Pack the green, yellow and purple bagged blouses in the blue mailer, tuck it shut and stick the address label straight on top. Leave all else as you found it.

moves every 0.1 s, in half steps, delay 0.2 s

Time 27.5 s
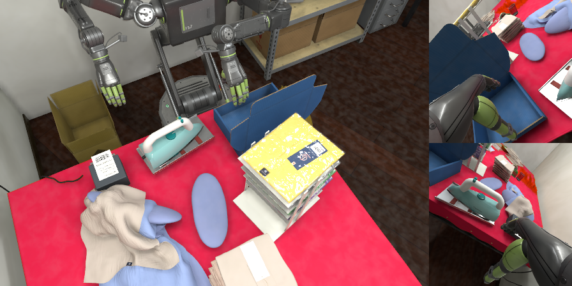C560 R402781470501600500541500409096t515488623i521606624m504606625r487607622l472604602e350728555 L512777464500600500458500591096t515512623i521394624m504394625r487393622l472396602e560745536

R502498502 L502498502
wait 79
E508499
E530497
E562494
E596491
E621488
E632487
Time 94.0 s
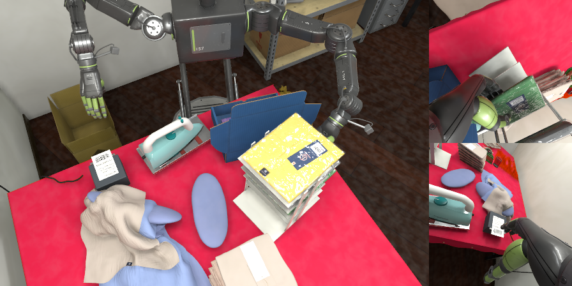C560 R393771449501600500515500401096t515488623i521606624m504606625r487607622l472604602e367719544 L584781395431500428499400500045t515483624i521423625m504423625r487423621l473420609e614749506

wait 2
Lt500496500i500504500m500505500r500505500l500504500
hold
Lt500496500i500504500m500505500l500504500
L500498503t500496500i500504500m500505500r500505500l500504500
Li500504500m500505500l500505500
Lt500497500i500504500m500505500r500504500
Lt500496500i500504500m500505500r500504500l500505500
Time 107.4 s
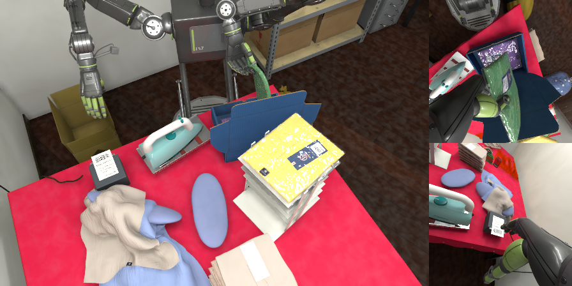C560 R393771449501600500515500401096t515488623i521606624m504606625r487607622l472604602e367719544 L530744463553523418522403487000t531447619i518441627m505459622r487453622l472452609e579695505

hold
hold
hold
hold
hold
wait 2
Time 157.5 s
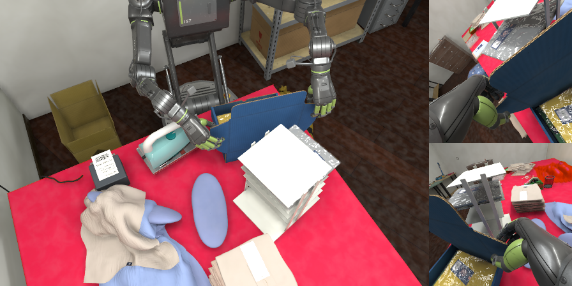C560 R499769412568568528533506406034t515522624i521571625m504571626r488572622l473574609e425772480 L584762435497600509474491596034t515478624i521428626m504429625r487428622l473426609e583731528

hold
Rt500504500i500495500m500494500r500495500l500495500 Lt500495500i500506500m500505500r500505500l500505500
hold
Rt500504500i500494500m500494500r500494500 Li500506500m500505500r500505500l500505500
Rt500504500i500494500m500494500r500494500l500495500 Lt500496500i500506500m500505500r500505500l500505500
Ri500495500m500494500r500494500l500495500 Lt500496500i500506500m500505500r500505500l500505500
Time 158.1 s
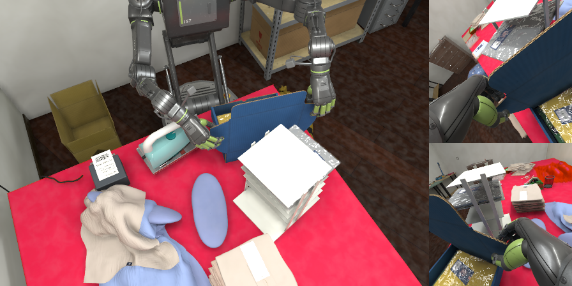C560 R499769412568568528533506406026t515526624i521567626m504566626r488567622l472570609e425772480 L584762435497600509474491596026t515474624i521433626m504433625r487432622l473430609e583731528

Rt500503501i500494500m500494500r500494500l500495500 Lt500496500i500506500m500505500r500505500l500505500
Rt500504500i500494500m500494499r500494500l500494500 Lt500496500i500506500m500505500r500505500l500505500
Rt500504500i500494500m500494500r500494500l500494500 Lt500496500i500506500m500505500r500505500l500505500
Rt500506500i500494500m500494500r500494500l500494500 Lt500496500i500506500m500505500r500505500l500505500
Ri500494500m500495500r500494500l500494500 Lt500496500i500507500m500506500r500505500l500505500
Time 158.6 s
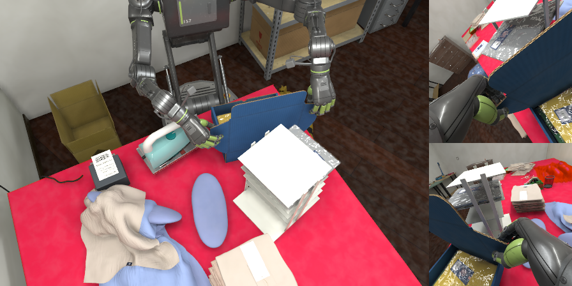C560 R499769412568568528533506406012t515531625i521558626m504557625r488558622l472562609e425772480 L584762435497600509474491596012t515468624i521442626m504440626r487440622l472438609e583731528

Rt499505500i500495500m500496500l500494500 Lt499496500m500506500r500505500l500505500
Rt499506500 Lt499495500m500505500r500505500l500505500
Rt500503499i500497499r500497500l501496500 Lt500498499i500503499m500501499r500508500l500508500
Rt501508497i500494498m500497498r500495499l501495500 Lt501491497i499507498m500501499
Rt502514494i499491496m500495497 Lt502485494i499510496m500503498
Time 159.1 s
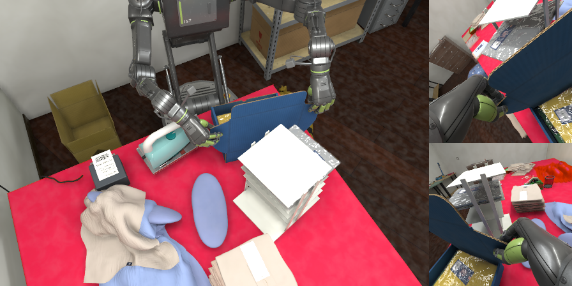C560 R499769412568568528533506406001t515536625i521552626m504552626r487552622l472554610e425772480 L584762435497600509474491596001t515464625i521448626m504448626r487447622l472445609e583731528

Rt502520492i499489495m500495496 Lt502481493i499511496m500503498r501504498
Ri499490496m501496498 Lt502481493m500504498r501504498
Rm501496498r501497499 Li499511495
Lm500503499
Rr501496498
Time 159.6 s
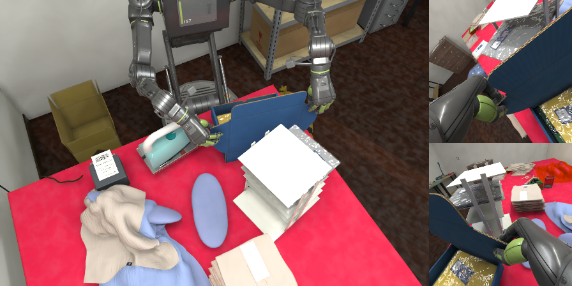C560 R499769412568568528533506406000t515537624i522550625m504551625r487550622l473549610e425772480 L584762435497600509474491596000t515463624i521450626m504450624r487451622l472451609e583731528

R498498504500502500500 L496496505500498500500
R498498507500506500500 L496496505500494500500
R497498512499514498500 L495498509498486501500
R496498518499522498500 L493498513497476500500
R494498525499528498500 L492498516498468501500
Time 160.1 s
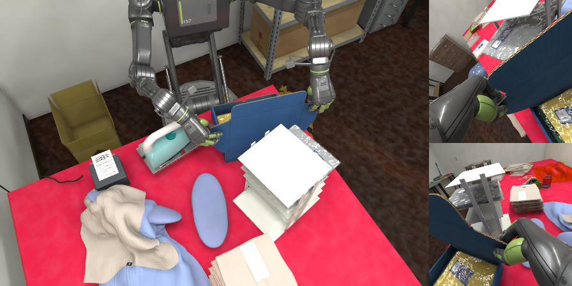C560 R499769413569568524528506404000t515537624i522550625m504551625r487550622l473549610e424775481 L584762436497600508469491595000t515463624i522450625m504450624r487451622l472451609e584731529

R495498529498534497500 L491498517498464501500
R497498532498538497500 L490498520497460502500
R499500534498538497500 L489500521497458502500
R501500537496538495500 L487500523496458505500
R505502539497538492500 L486500521495458506500i499509497r502507497
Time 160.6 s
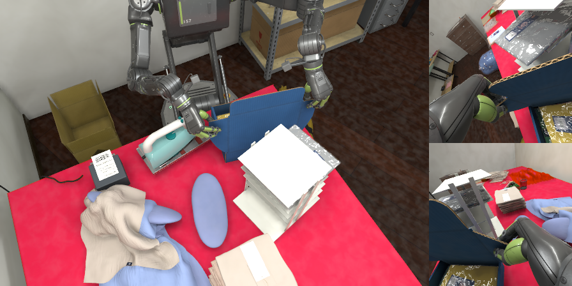C560 R498770419574567499497503400000t515537624i522549625m504551625r487551623l473549610e420785486 L582762440494600504440493579000t515464624i521451625m504449625r486449623l472451609e586731531

R506502541497538492500 L484502522495458506500e500494503
R509502541495538491500e511520514 L484502522495458506500
R511504540497538490500e506512508 L483502523493458508500
R512506539496538488500e509506505 L482504522492458509500
R515504539494536489500t503518493i498488495e518504504 L482504522490460510500
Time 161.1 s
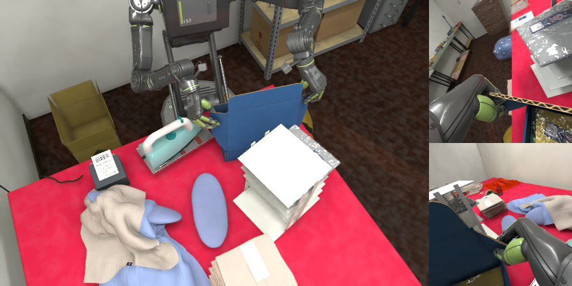C560 R498771426574562473465500406000t515537624i522551626m504551625r487550622l473549610e421792491 L580763445489599497416493554000t515464624i522451625m504449625r487450623l472451609e587730532

R517506538493534488500e521502501 L482506522490460510500
R517506538493534485500e533508507 L483506523490460510500
R518508539493534485500e545514516 L483508523490462513500
R521510537493534485500e552518521 L482508522488464514500
R523512536492532483500e552518525 L481510525485462514500
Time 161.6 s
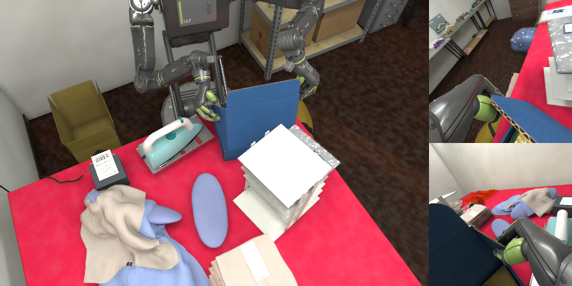C560 R500773434566551445435502424000t516537624i523551626m504551625r487549622l473549610e425794492 L576764450485597482403489521000t515464624i522451625m504450625r487451622l472451609e588731533

R523516536489530483500e546520527 L481512525483464513500
R521518537487526483500e539526533 L480514526481468515500
R517524538484518482500e525534539 L482518529480472513500
R512532539479508483500e498540540 L483524533475480510500t503481493i498511496r501504498
R507540538473498485500t499518494i497486494 L481532540469490506500
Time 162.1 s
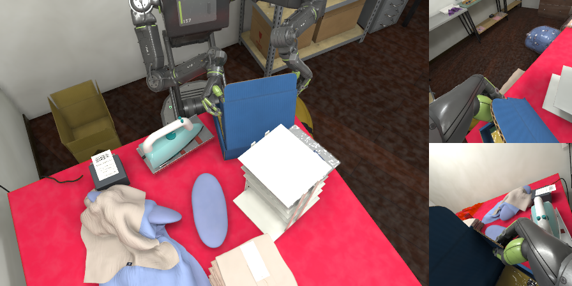C560 R502776441553536423416507446000t517538624i523552626m504552625r487549622l473549610e437799499 L572767456483591462403478492000t515464624i522450626m504450624r488452622l472451609e591734537

R503548536469490489500 L482540545464500503500
R503550533467488490500 L483542543463504501500
R504550528470486491500 L485542539464506500500
R506544521477486493500 L486536531472506499500
R508534514485488494500 L488526520480504500500
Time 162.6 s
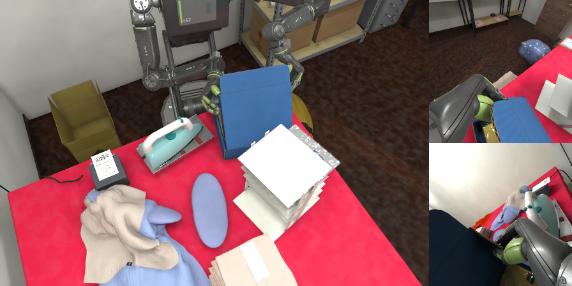C560 R501785450554508416416502446000t517537624i523553626m504553625r487550622l473549610e429809508 L569776467484575436404474494000t516463624i523449626m504450624r488452622l472451609e600742550

R511522507492490496500t499518493i496485493m500493497r501494497 L489514509488504501500
L491504502
R512510499500492500500
Rt501517494i501486495r502494497
hold
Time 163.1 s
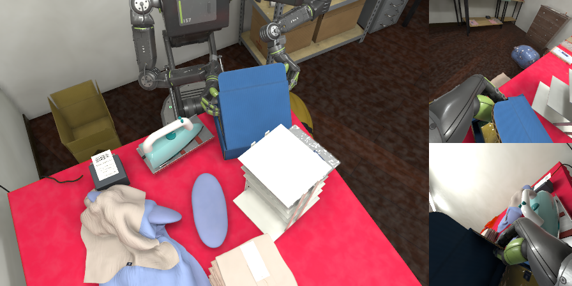C560 R500789453557497418417498444000t516538624i518553626m504553625r487551622l473549610e424812512 L568781471484566427403475499000t517463624i523449626m504450625r488452622l472451609e603747558

R512508499 Li497513494r500502499
Rt499517494r501496498
hold
hold
hold
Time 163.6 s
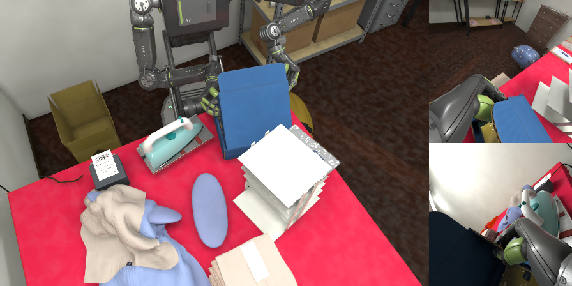C560 R500789453557497418418498443000t517538624i522553626m504553625r488551621l473549610e424812512 L568781471484566427403475499000t516463624i522448626m504449625r488452622l472451609e603747558

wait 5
Ri498485494r500497498
hold
hold
hold
Lt501482493r501503498
hold
hold
hold
Li497514494r500502499
hold
Rt498516494i498484493m500492497r501497499
Li500513495m501504498
hold
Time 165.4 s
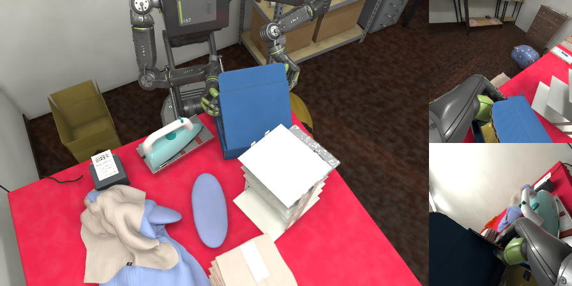C560 R500789453557497418418499443000t516538624i522553626m504553625r487552621l473549610e423812512 L568781471484566427403475499000t515462624i519448626m504449625r488452621l472451609e603747558

Ri495483493m501492497r500498499
hold
hold
Ri503487495m501491496
hold
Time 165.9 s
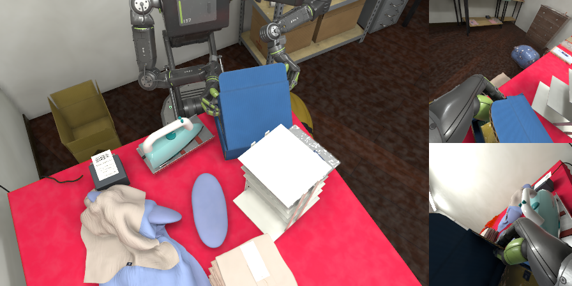C560 R500789452557497418418499443000t515538624i517552626m504553626r488552621l473549610e423812512 L568781471484566427403475499000t516462624i521447626m505449625r488453621l472451609e603747558

hold
Ri499485493
Li499514495r500501500
Ri497484493
hold
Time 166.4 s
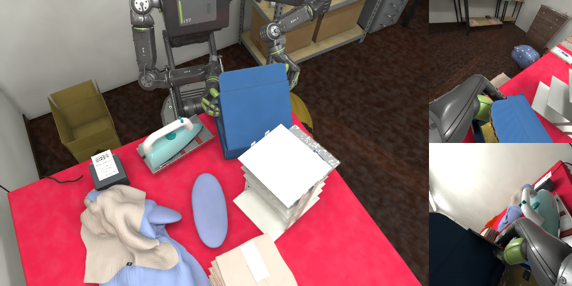C560 R500789452557497418418499443000t516538624i523552626m505553626r488552621l473549610e423812512 L568781471484566427403475499000t516462624i521447626m505449625r488453621l472451609e603747558

Li498515494
Ri495483493
hold
Rt498525489i494477489m500489494r501497499 Lt501491497i501507497m500502499
Rt499533484i491474486m500488494r501496499 Lt501500500i501501500m500501500r500499500
Lt501502500i501499500m500498500r500497500l500498500
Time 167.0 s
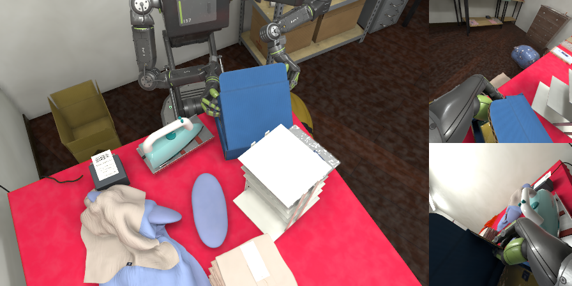C560 R500790452557497418418499443000t518537624i528550626m505552626r488551621l473549610e423812512 L568781471484566427403475498000t515462624i519447626m505449625r488454621l472451609e603747558

Ri497475487m502486492 Lt500504500i500497500m500496500r500495500l499496500
Ri498476488m503485492 Lt500511500i500487499m500486501r499482502l499486501
Lt499522500i500473497m500477500r499473501l499476501
Lt499518500i500472495m500482500r500478500l500477501
Lt499511500i500480496m500487499r501488499l502487500
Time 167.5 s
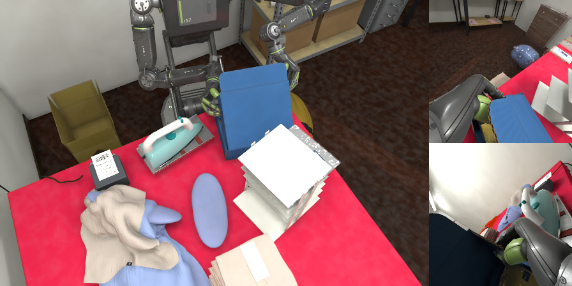C560 R501789452557497418418498443000t515538624i521551626m503553626r488552621l473549610e424812512 L568780471483566427403474499015t516470624i520439627m505440626r487442622l471442610e603747559

Li500496500m500493500r501493499l501491499
Li501504502
Li501506502r500497500l500496499
hold
hold
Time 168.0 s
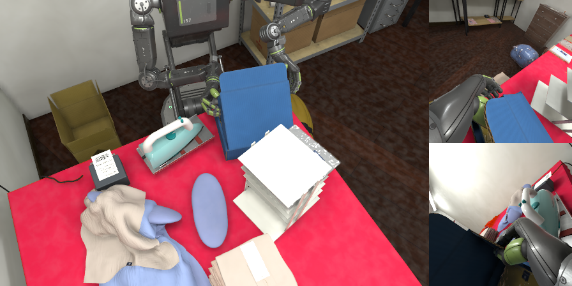C560 R501790452557497418418498443000t515538624i521551626m504553626r488552621l473549610e424812512 L567781470483566427403474500049t515485624i521420625m505421625r488421621l472420609e603747558

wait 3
L501496504
L502492509
L505484516
L508476527
L511468537
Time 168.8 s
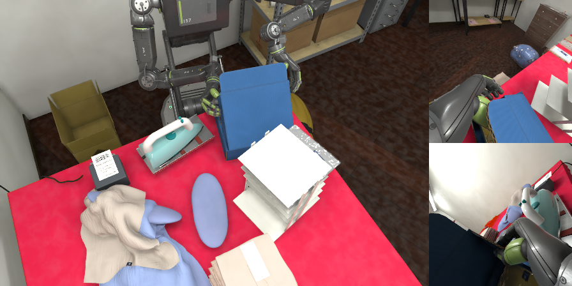C560 R501790452557497418418498443000t515538624i521551626m504553626r488552621l473549610e424812512 L568780472483566427403474500048t515485624i521421625m505421625r488421621l472419609e603747559

L514460545
L523462543501502502500
L534470537505504504500
L551478526512506506500
L569484510520512510500
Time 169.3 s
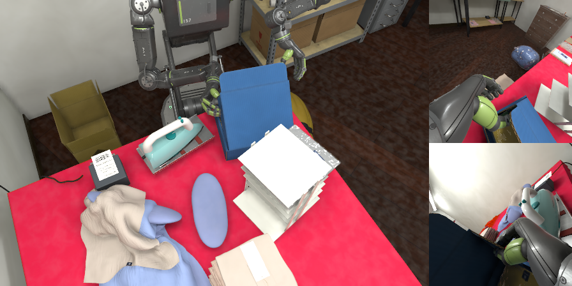C560 R501790452557497418418498443000t515538624i521551626m504553626r488552621l473549610e424812512 L572771481481567428404473501048t515485624i521421625m505421625r488421621l472419609e606744570

L573480489524520512500
L562468469526526510500
L534454456522532506500e494474454
L501442446516536498500
L473436442508536491500
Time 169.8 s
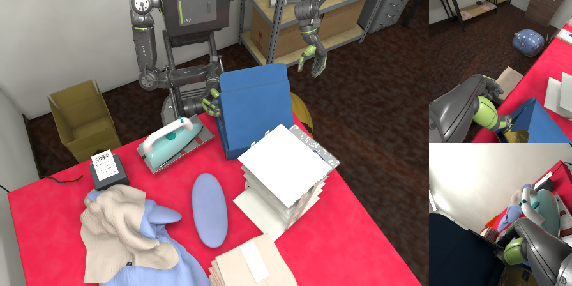C560 R501790452557497418418498443000t515538624i521551626m504553626r488552621l473549610e424812512 L589764479461577450408463513048t515485624i521421625m505421625r488421621l472419609e606741576

L451438444503534488500
L437444448498532484500
L429450451494532482500
L424458455491532479500
L418462460489532476500
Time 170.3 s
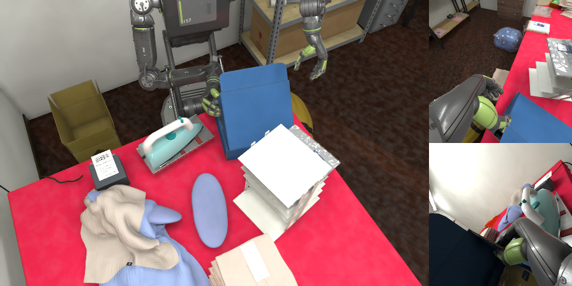C560 R501790452557497418418498443000t515538624i521551626m504553626r488552621l473549610e424812512 L578750466457583465412471538048t515485624i521421625m505421625r488421621l472419609e603735560

L412468465489532473500e472474451
L407474468488532471500e470474452
L405482472485534468500e470480455
L404488478484534467500e468482456
L401494486485532464500e467482457
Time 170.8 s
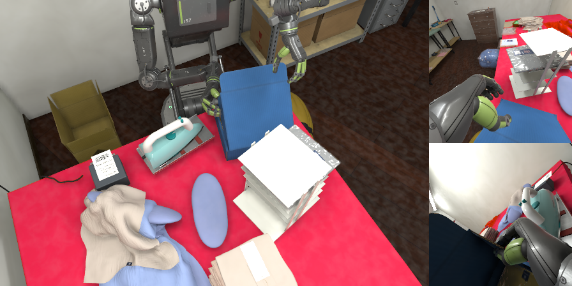C560 R501790452557497418418498443000t515538624i521551626m504553626r488552621l473549610e424812512 L556742455468589468424496565048t515485624i521421625m505421625r488421621l472419609e595728545

L400502492486532463500e464484457
L400510499487532460500e462486458
L405518505485530458500e459484461
Rt503532485i498476487m501485491r500497499 L410520512485528458500
L418524515488526461500
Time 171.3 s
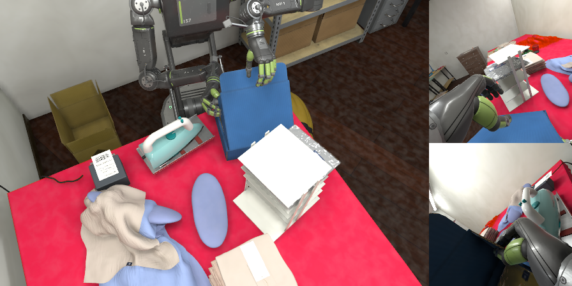C560 R501790452557497418418498443000t515538624i521551626m504553626r488552621l473549610e424812512 L530743452491592463452529583048t515485624i521421625m505421625r488421621l472419609e586723533

L435522515491520469500
L456516512494514479500
L476508508496508488500
hold
hold
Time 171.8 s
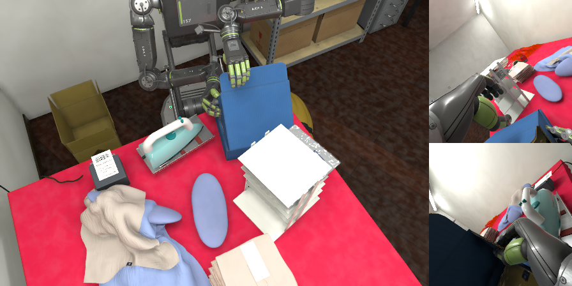C560 R501790452557497418418498443000t515538624i521551626m504552626r488552621l473549610e424812512 L513748454510589455479546586048t515485624i521421625m505421625r488421621l472419609e576721525

hold
hold
hold
L501500502
hold
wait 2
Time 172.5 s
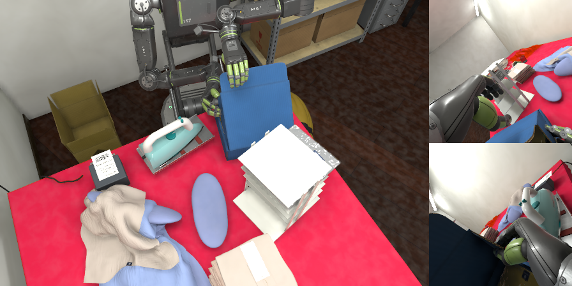C560 R501790452557497418418498443000t515538624i521551626m504552626r488552621l473549610e424812512 L513749454510588454480547586048t515485624i521421625m505421625r488421621l472419609e575721524

hold
L500500510
L499502518499500498500
L498508530496500498500
L494516538494498499500e501498502
L493524543494498499500
L492530542493500498500
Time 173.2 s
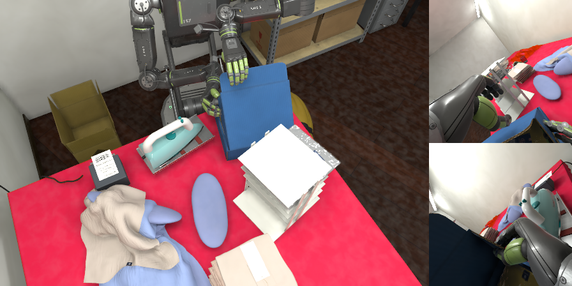C560 R501790452557497418418498443000t515538624i521551626m504552625r488552621l473549610e424812512 L513751458511587453480549585048t515485624i521421625m505421625r488421621l472419609e576721525

L494540535493500498500
L494548525494500499500
L497554510497500500500t499506500e495528486
L500558497t499508501e496526488
L505556484507500499500t499511501
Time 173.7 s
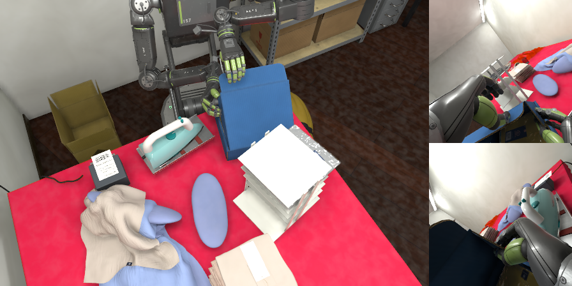C560 R501790453558497418418498442000t515538624i521551626m504552625r488552622l473549610e424812512 L511760466512584447480554581042t515478624i521421625m505421625r488421621l472419609e576724523

L506552472517500502500t499512501
R503496500 L509540465525500506500t499512501
L508532468531500507500
L509522473533500507500t500507501
L507518477536500507500
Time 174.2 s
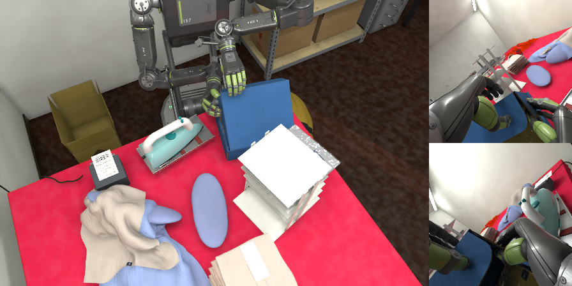C560 R501790452558497418418498442000t515538624i521551626m504552625r488552622l473549610e424812512 L513772460509592462478539589052t514488624i521421625m505421625r488421621l472419609e577730522

L507516479536500507500t500501500e495496496
L505516481536500507500t500499500e489496493
L505516481533500507500t500497500
L505514484528500506500t500494500
Rt504531485i498476487m501484490 L503510488519500505500t500492500
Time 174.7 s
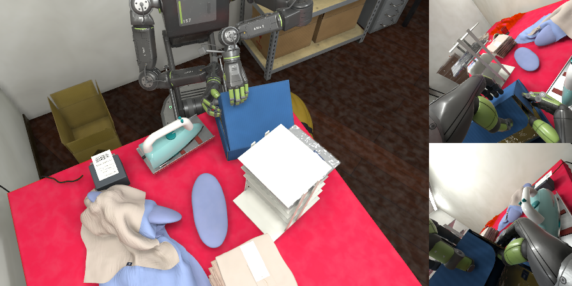C560 R501790452558497418418498442000t515538624i521551626m504552625r488552622l473549610e424812512 L514776457502600491476509597057t515493624i521421625m505421625r488421621l472419609e575729521

L501508492511500504500t500490500
L502504496504500502500t501488500
Lt501492500i500502500m500501500r500504500l500503500
L502502499500500500500t501488500i499505500m500503500r500506500l500505500
Lt501492500i499504500r500505500
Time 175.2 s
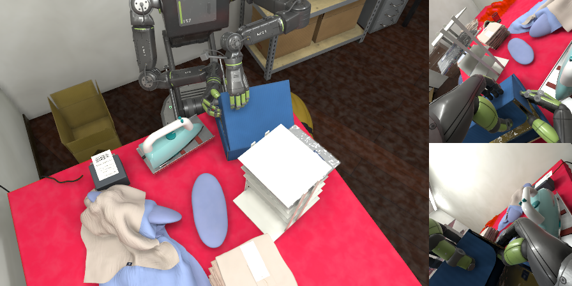C560 R501790452558497418418498442000t515538624i521551626m505552625r488551622l473549610e424812512 L514777455498600505477494597056t514492624i521421625m505421625r488421621l472420609e573731519

hold
Li500502500
L502502499t501491500
L502504496
L502506496m500501500
L504508495i500501500
L502510493
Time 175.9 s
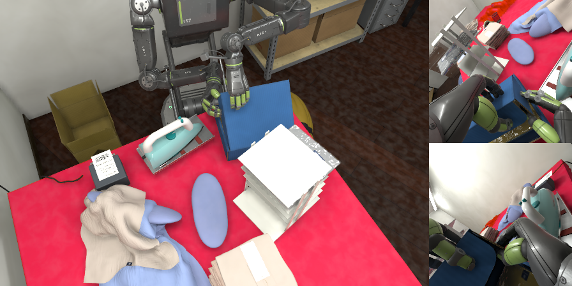C560 R501790452558497418418498442000t515538624i521551626m505552625r488551622l473549610e424812512 L514777455498600505477495597055t514493624i521424625m505423625r488427621l472424609e573731519

hold
Lt500490500
L502506499
hold
R500498500500500500500
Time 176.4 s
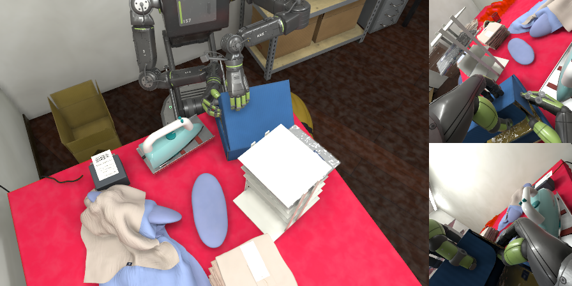C560 R501790452558497418418498442000t515538624i521551626m505552625r488551622l473549610e424812512 L514778454498600505477495597053t514493624i521426625m505423625r488427621l472424609e573731519

hold
hold
hold
Rt504527488i498480490m500488493
R500498503t501512496i499491496m500495497r500499500
Rt500499500i500501500m500501500r500501500l500501500
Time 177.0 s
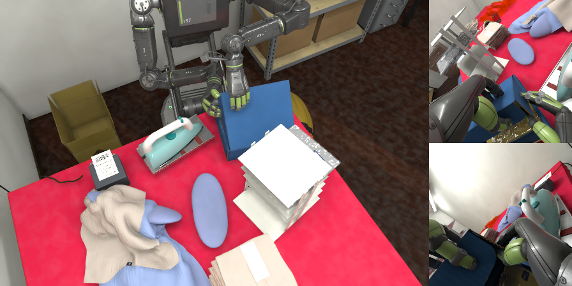C560 R501790452557497418418498444000t515538624i521551625m505552625r488551621l473549610e425812512 L514778454498600505477495597053t514492624i521425625m505423625r488427621l472424609e573731519

Rt500497500i500503500m501503500r500503500l500503500
Rt500496500i500504500m500504500r500505500l500505500
Rt500489500i500511499m501514501r499514500l500516500
Rt500492500i500515499m500512500r500512500l500517500
Rt500496500i500510500m500508500l500512500
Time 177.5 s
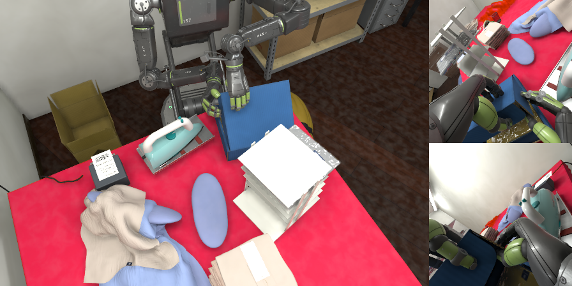C560 R501790452557497418418498443005t515535624i521554626m504555625r487554622l473552609e424812512 L514778454498600505477495597053t514492624i521425625m505423625r488427621l472424609e573731519

Rl500505500
Ri500499500
Ri500499500
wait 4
R497498502500498500500
R494498505500496500500
R487500513
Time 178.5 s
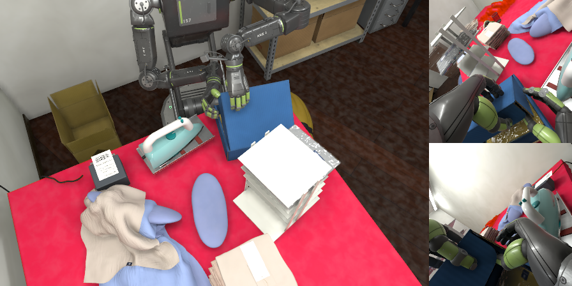C560 R501790452558497418418498442023t515528624i521566625m504566625r487566622l473568610e424812512 L514778454498600505477495597053t514492624i521425625m505423625r488427621l472424609e573731519

R478500520
R472500529
R465498537502500499500
R453496537e461520538 L500506500497500500500t499490500
R439490535t501506499 L499510506493500498500t499489500i501500500m500501500
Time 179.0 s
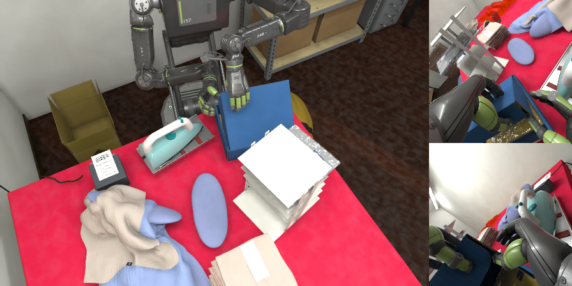C560 R497790457559497420420498441026t515524625i521566625m504566625r487566622l473568610e418814515 L515778454498600505477495597053t515492624i521426625m505423625r488427621l472424609e573731519

R421482528t501511499 L497516512489498496500t498488499i500501500
R414476519t502510499 L496524518485498494500t497486498i500506499m500504499r500503500l500503500
R419478510t500502500e422484507 L496530518481500495500t497486498i500507499m500506499
R428478505t500499500e428480505 L496534521478500494500t498491499i500505499m500505499l500503500
R446482506e445482505 L496538524478500494500t498495500i500503500m500503500r500501500
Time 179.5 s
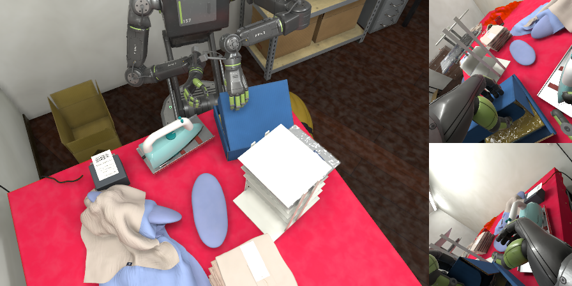C560 R481787464559497420420499441022t515529624i521566625m504566625r487566622l473568610e404816521 L514781456501600497476503597050t515488624i521425625m504422625r488427621l472425609e574733520

R464488505 L496538524479500496500t498497500i500501500m500502500
R482494503 L497538522479500496500t498498500m500501500
R496496501 L498538520478500494500t499497500i500500501
L498540517478500494500t499497500
L499540516479500496500t500497500r500499500e495528494
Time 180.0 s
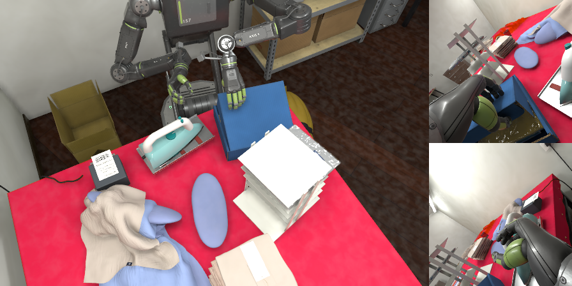C560 R468783466560497420420499440023t515528624i521566625m504566625r487566622l473568610e391812522 L513790461506597476476525594049t514489624i521426625m504424625r488429622l472428609e576738520

L500538513481500495500m500501500
L500536510482500496500i500500499
L499528506488500497500t499496500
L500520503490500497500t499495500
Lt499491500i500502500r500501500
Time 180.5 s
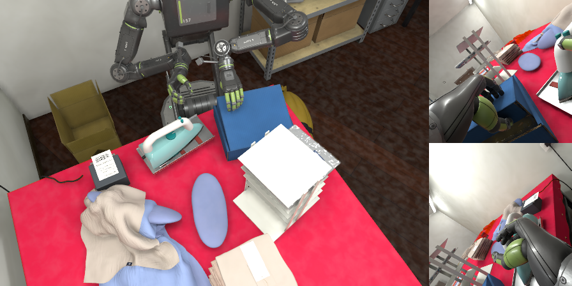C560 R468783466559497420420499441023t515528624i521566625m504566625r487566622l473568610e391811522 L512799464510590458478543587052t515492624i521425626m504424625r487428622l472428609e574746518

L502506499t499488500i500503500m500502500
Lm500503500
hold
Lt499492499i500503499r500502500
Lr500501500
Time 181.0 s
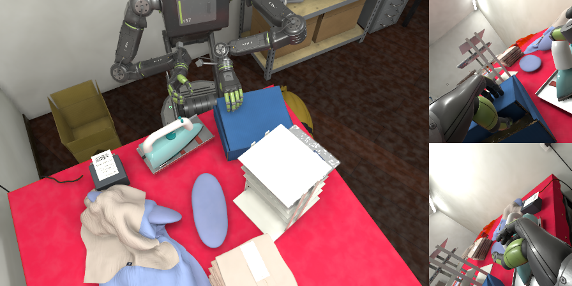C560 R468783466559497420420499441023t515528624i521566625m504566625r487566622l473568610e391811522 L512801465511588454478548585050t515489625i521425625m504423625r487428622l472428609e574749518

R500500500 Lt499494500i500502500
R502500499 Lt499495500m500502500
R502500499 Lt499496500i500501501
Lt499496500
Lt499496500i500501500
Lt500496500
